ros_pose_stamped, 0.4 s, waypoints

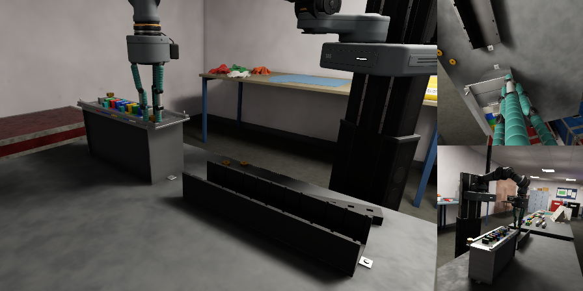R 717 -18 212, 0 0 -100, 50 87 0, 23. Base. Camera 820 714 408, -34 -87 -36, -93 36 2
pose: {position: {x: 0.7169, y: -0.0179, z: 0.2119}, orientation: {x: -0.258, y: -0.966, z: 0.002, w: 0.001}}
gripper: {position: 0.0234}
base: {forward: 0.0000, left: 0.0000, turn_left: 0.000}

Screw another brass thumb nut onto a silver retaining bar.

pose: {position: {x: 0.7159, y: -0.0180, z: 0.2089}, orientation: {x: -0.327, y: -0.945, z: 0.003, w: 0.002}}
gripper: {position: 0.0000}
base: {forward: 0.0000, left: -0.0001, turn_left: 0.000}
